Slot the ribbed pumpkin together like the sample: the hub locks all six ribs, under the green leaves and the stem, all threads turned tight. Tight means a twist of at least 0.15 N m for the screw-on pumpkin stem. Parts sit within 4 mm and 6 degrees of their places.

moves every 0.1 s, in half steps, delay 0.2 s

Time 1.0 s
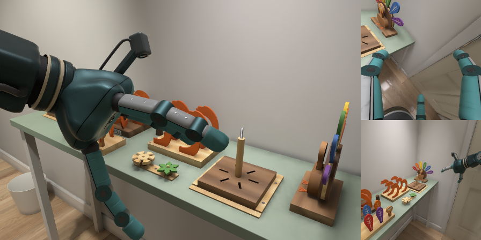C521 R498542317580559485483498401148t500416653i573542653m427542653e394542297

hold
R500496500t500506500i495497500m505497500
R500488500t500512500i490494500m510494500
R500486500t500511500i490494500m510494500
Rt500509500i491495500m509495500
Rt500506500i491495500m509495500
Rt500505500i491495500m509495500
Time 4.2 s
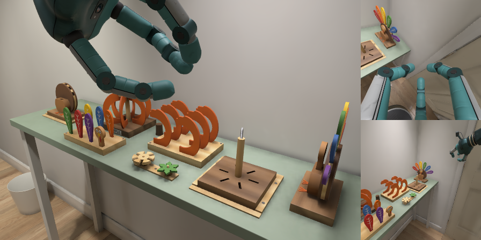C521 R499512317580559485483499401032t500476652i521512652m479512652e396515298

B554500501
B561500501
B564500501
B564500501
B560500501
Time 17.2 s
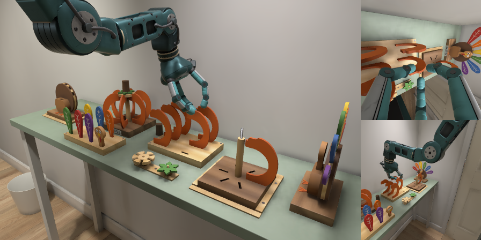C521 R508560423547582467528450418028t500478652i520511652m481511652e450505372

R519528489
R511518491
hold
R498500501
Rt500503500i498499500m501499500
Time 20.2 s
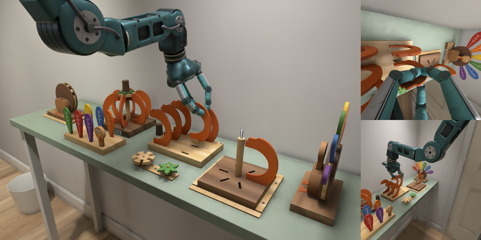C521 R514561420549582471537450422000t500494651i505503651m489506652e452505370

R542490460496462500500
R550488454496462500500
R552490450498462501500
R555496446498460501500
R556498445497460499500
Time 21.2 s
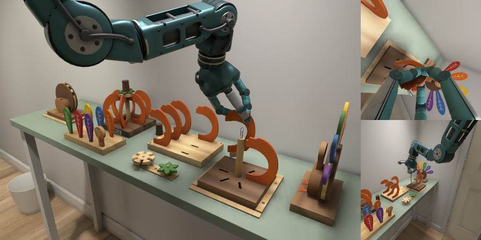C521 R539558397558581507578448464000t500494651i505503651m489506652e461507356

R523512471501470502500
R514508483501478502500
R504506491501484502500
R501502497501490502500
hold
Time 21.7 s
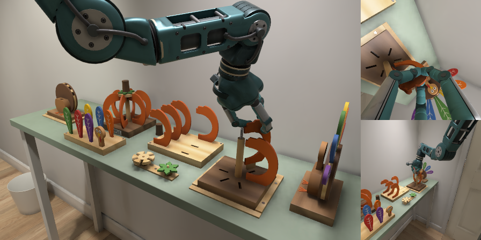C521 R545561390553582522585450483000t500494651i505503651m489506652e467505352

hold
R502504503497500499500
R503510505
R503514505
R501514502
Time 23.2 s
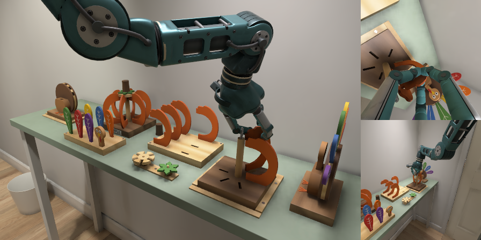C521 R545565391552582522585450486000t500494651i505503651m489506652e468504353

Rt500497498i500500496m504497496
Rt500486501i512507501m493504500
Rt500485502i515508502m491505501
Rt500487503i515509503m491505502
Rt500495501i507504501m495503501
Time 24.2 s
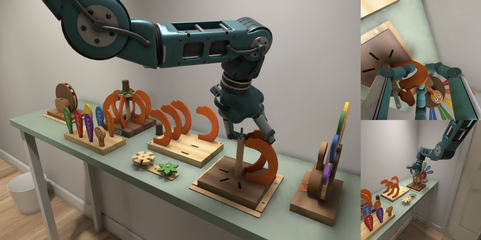C521 R545568391552582522585450486029t500478652i520512652m480512652e469504353

R469454494496514500500
R467460507494524497500
R456470532493532495500
R440478557493536495500
R425484570493538495500
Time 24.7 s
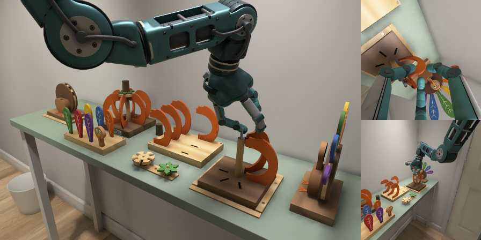C521 R537558392556582511581448475029t500478652i520511652m480512652e460508353

R414490571494540497500
R407496568496540497500
R404500565500540496500
R404504561502540495500
R407506559504540495500
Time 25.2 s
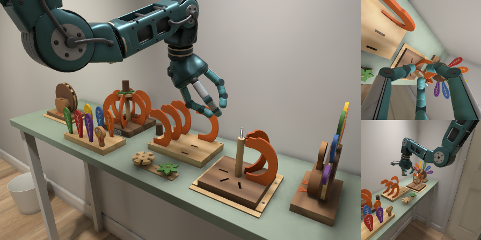C521 R515555409559580487566443451029t500478652i520511652m480512652e449510360

R409506558507538496500
R408506556508538498500
R409510551512538500500
R418514542513538502500
R439518525513534502500
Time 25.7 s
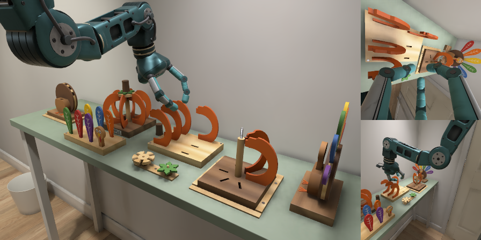C521 R491557423554579471544445429029t500478652i520511652m480512652e441509367

R463518512510528501500
R484512504507516501500
hold
hold
hold
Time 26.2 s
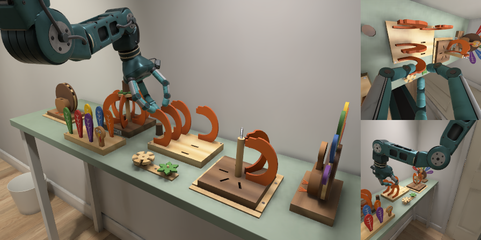C521 R482561427548582467529450418029t500478652i520511652m480512652e438509369

R510516494
R521530488498502501500
R524534486
R519528489
R510516494
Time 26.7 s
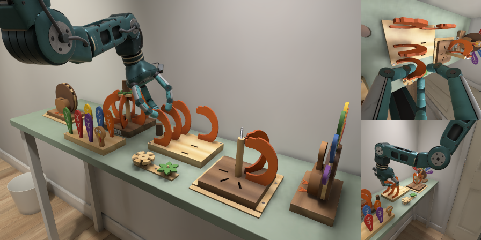C521 R484564425547582466528450418029t500478652i520511652m480512652e439509368

R503506496
hold
Rt500503500i498499500m502499500
Rt500505500i496498500m504498500
Rt500505500
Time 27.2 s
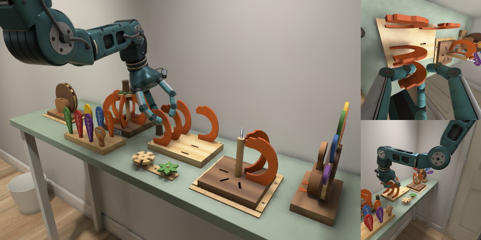C521 R486567424547582466528450418028t500478652i519511652m480511652e440509368

Rt500505500i496498500m504498500
Rt500505500i496498500m504498500
Rt500505500i496498500m504498500
Rt500505500i496498500m504498500
Rt500505500i496498500m504498500
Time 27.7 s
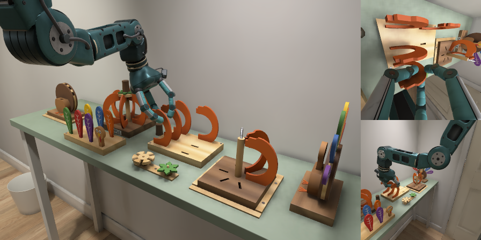C521 R486567424547582466528450418014t500487653i514508652m486508652e440509368

Rt500505500i496497500m504498500
Rt500500499i496497500m501500500
Rt500499500i495497500
Ri495497500m500500499
Rt500501500i498499499m503498499
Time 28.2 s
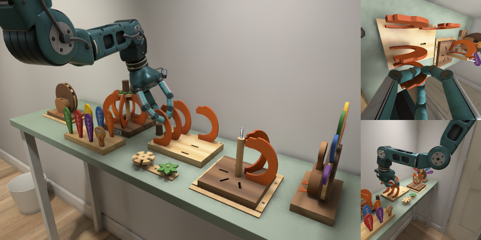C521 R486567424547582466528450418007t500490652i509505653m487507653e440509368

Rt500510495i489493492m514492492
Rt500518489i479488483m524486484
Rt500522486i473485477m530483477
Rt500520487
hold
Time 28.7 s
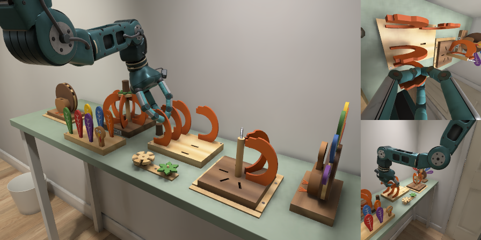C521 R486567424547582466528450418000t500494651i505503651m489506652e440509368

hold
R500484500
R500468500
R498468501500494500500
R500478500500486500500
R502486499497478499500
R508488498495474498500
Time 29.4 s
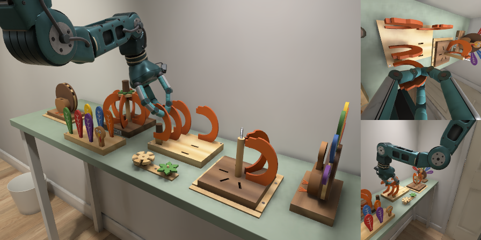C521 R486562424548582468531450419000t500494651i505503651m489506652e440510367

R514490497495468498500
R519490494495464498500
R524490493495462498500
R527490492495462498500
R531490490495462498500
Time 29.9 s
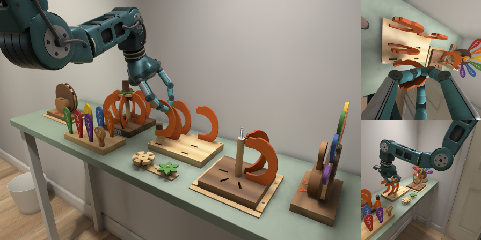C521 R489559424556580479551447432000t500494651i505503651m489506652e440511364

R532492487496462500500
R532494487494462501500
R533496486493462499500
R534496483493462499500
R535496480495462498500
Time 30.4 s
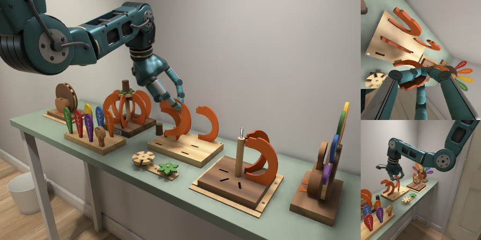C521 R497557422561579494568444453000t500494651i505503651m489506652e441511360

R537498479495462498500
R536500478493462499500
R537500477493462499500
R537498477493462499500
R539500476496462500500
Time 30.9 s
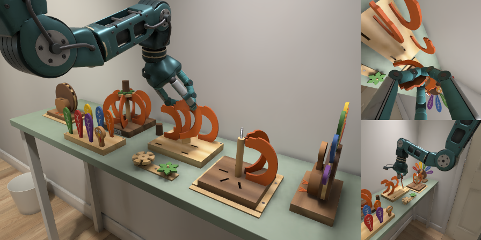C521 R507557417560579512580442485000t500494651i505503651m489506652e445512357

R538500474496462500500
R540502473496462500500
R540502473496462500500
R539504471498462501500
R539504471498462501500
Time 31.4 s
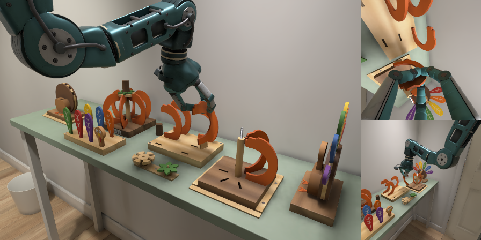C521 R517557411553580529580442515000t500494651i505503651m489506652e451511356

R539506471499460503500
R537508472500460504500
R537510472503462505500
R535510473503462505500
R530508476502464508500
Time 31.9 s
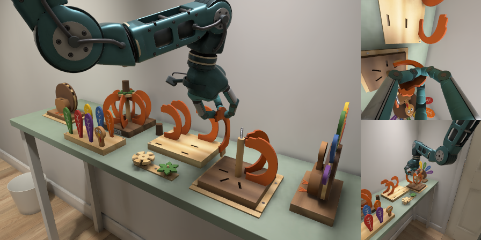C521 R526559404537581545571444542000t500494651i505503651m489506652e460507354

R523508480500464509500
R516506484502468508500
R509506488502474508500
R505504493501482506500
R501502497500486504500
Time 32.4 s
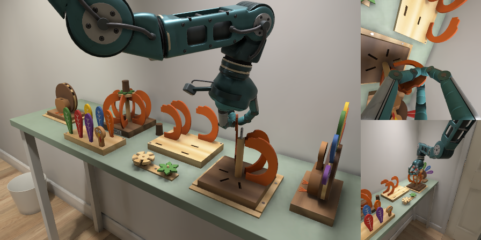C521 R532561399518582555560447560000t500494651i505503651m489506652e470503354

hold
R500500500
R500500500500500500500
hold
hold
R503506501
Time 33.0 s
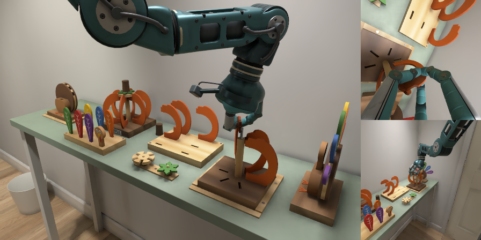C521 R532561398509582557555448566000t500494651i505503651m489506652e475500355

R504510503503500501500
R505512504
R502512503
R501512502
R497512499
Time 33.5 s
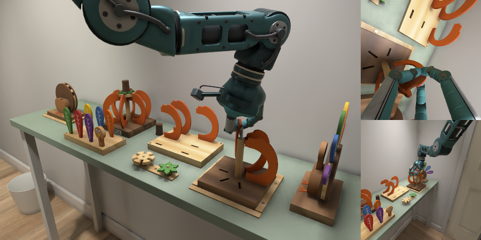C521 R533564398509581558555448565000t500494651i505503651m489506652e476499355

R500508500
hold
hold
hold
R500510500
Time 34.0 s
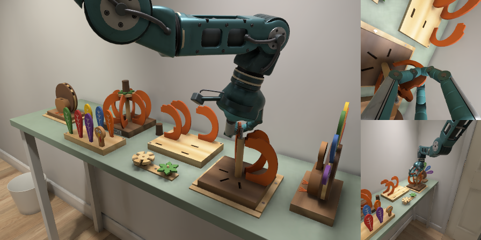C521 R533565398509581558555448565000t500494651i505503651m489506652e476499355

R499518498i475486479m528484479
R499514498t500511492i483490486m520488485
Rt500496499i500500497m505497496
Rt500486502i512507501m493504500
Rt500485503i515508502m491505501
Rt500488502i515509502m491505501
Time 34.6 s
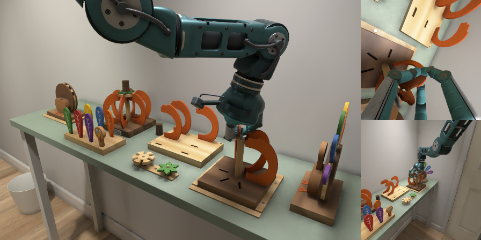C521 R533568398509581558555448565002t500492650i506503650m489507652e477498355

Rt500495501i507504502m495503501
Rt500499500i501501500m499501500
hold
hold
hold
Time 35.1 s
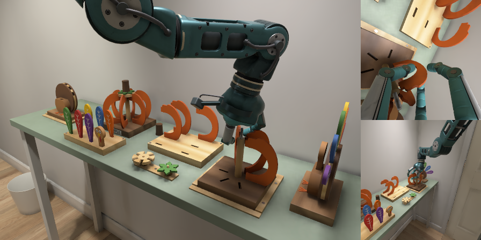C521 R533568398509581558555448565030t500477653i521512653m480512652e476498355

hold
hold
hold
hold
R498480488500498500500
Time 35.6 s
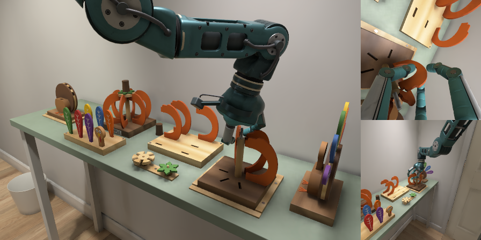C521 R533568398509581558555448565030t500477653i520511652m480512652e476498355

R495460475502496499500
R493452479503490494500
R488456495505482488500
R485466518506474483500
R483474535505468481500
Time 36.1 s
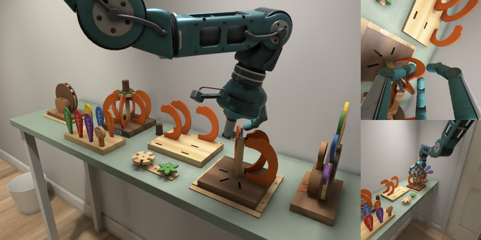C521 R532561395508580559552446566029t500477653i520511652m480512652e474501353

R488482544503466480500
R495488544498466480500
R500494541497468479500
R504494539498468480500
R504498537498466480500
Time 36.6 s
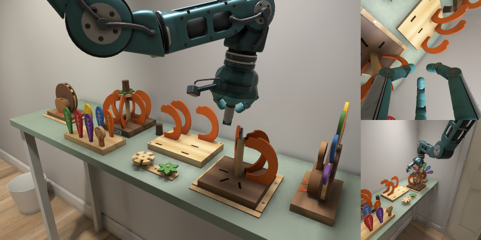C521 R529555404504578563520438576029t500477653i520511652m480512652e469503356

R506498536498466480500
R507502533499466482500
R506502531499466482500
R505504529498464485500
R503504530498464485500
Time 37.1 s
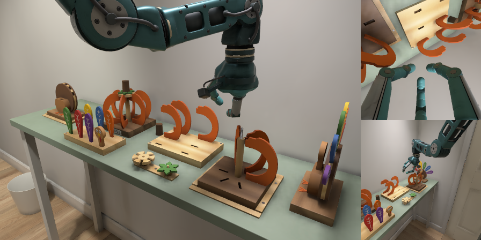C521 R530555413498578562486438577029t500477653i520511652m480512652e470501361

R503506526499464487500
R500508525500464488500
R499506523500464488500
R498504522500464488500
R495504519501462490500
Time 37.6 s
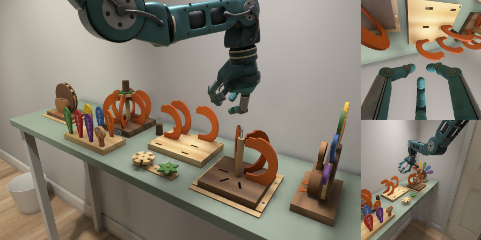C521 R530556420488580559454442568029t500477653i520511652m480512652e473498365

R495502519501462493500
R491504517502462495500
R491502517502462495500
R489502513502462495500
R488500511500462496500
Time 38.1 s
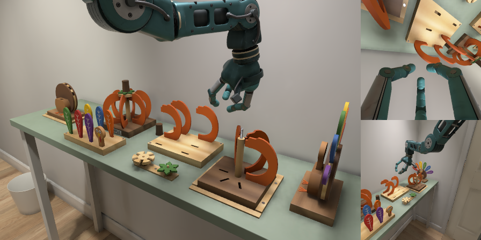C521 R528557425474580553430446547029t500477653i520511652m480512652e476495368

R487502510501462497500
R487502510501462497500
R487504510503462496500
R487506510503464496500
R491506508501468497500
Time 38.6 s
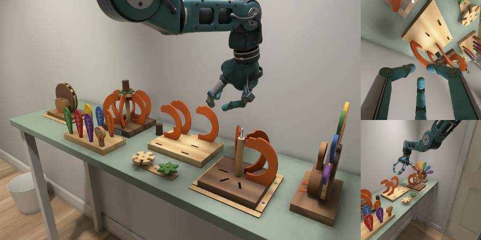C521 R525558427460581542417449520029t500477653i520511652m480512652e479491371

R494506506501474497500
R497504504501484497500
hold
hold
hold
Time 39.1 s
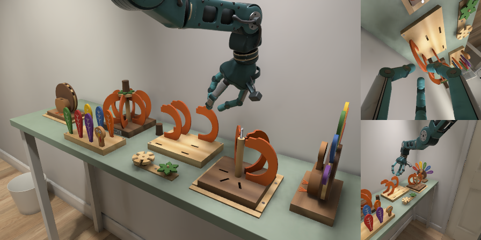C521 R522559429453582533413450500029t500477653i520511652m480512652e481487374

R492514507
R486530512500502500500
R484534516
R486526512
R491514508
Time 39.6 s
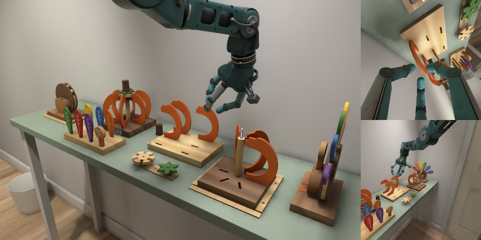C521 R521563430453582533413450501029t500477653i520511652m480512652e481486375

R497506502
hold
Rt500503500i498499500m502499500
Rt500505500i496498500m504498500
Rt500505500m504498500
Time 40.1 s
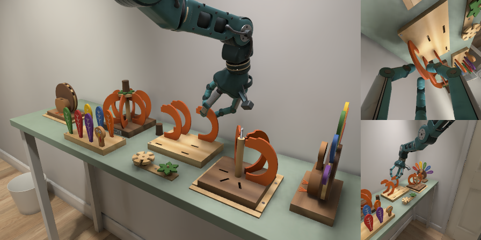C521 R519566432454582534413450501029t500477653i520511652m480512652e481486376

Rt500505500i496498500m504498500
Rt500505500i496498500m504497500
Rt500505500i496498500m504498500
Rt500505500i496498500m504497500
Rt500505500i496498500m505497500
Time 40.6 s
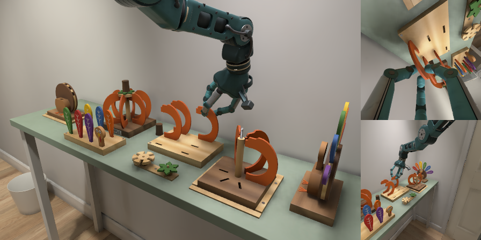C521 R519566432454582534413451501017t500485653i515509652m485509653e481486376

Rt500505500i496498500
Rt500501500i500500499m505497500
Ri500500499m505497499
Rt500499499m505497499
Rt500507497i492495497m506496496
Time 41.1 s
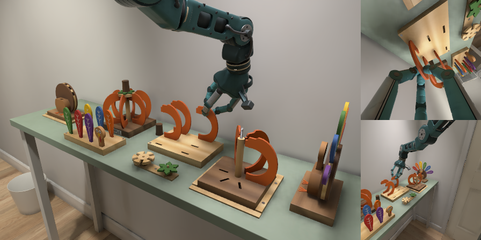C521 R519566432454582534413451501007t500491653i512507653m490505653e481486376

Rt500516492i481489489m516491488
Rt500523486i472484480m525486479
Rt500522486i471483478m526485478
hold
Ri472484479
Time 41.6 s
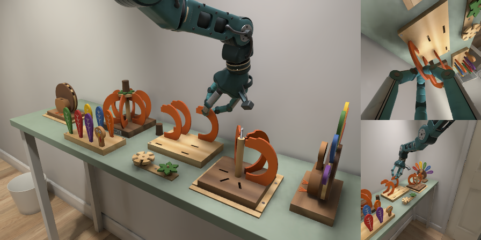C521 R519566431454582533413450501000t500494651i511506652m495503651e481486376

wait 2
R500482500
R500466500
R500466496500506500500
R500476491498514501500
R502482476498524501500
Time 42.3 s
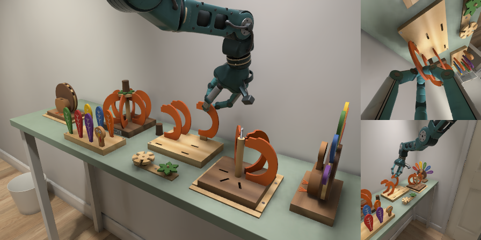C521 R519561432454582534413451501000t500494651i511506652m495503651e479488375

R505482456497532504500
R507480432497536504500
R508478415496538505500
R509478401496538505500
R511478393496538505500
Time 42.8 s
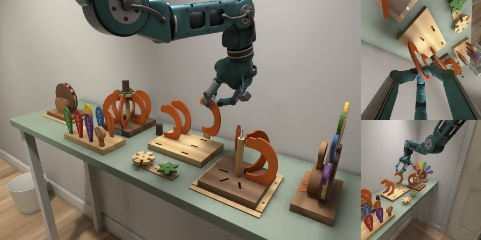C521 R521556421462582543417450524000t500494651i511506652m495503651e473497367

R511482388496538505500
R511486388496538505500
R511492388497536504500
R514500389499536503500
R519512400500538500500
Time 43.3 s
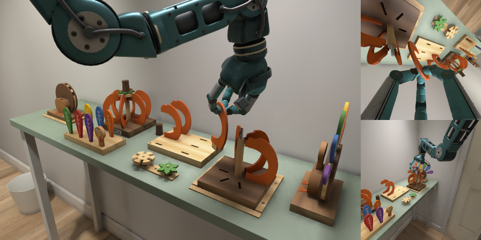C521 R524551390478583552434448555000t500494651i511506652m495503651e464507350

R524522416500538496500
R525530442501534493500
R524532466501528493500
R518528483502522495500
R510520494502516495500
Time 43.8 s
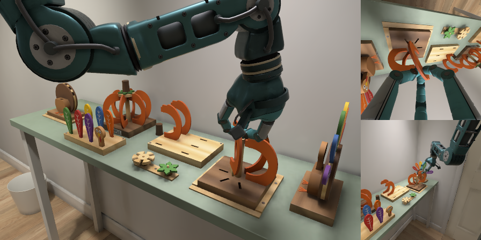C521 R530556372496582557451449571000t500494651i511506652m495503651e460509343

R504512500501510497500
hold
R500500500
hold
R500500500
R501506502497500499500
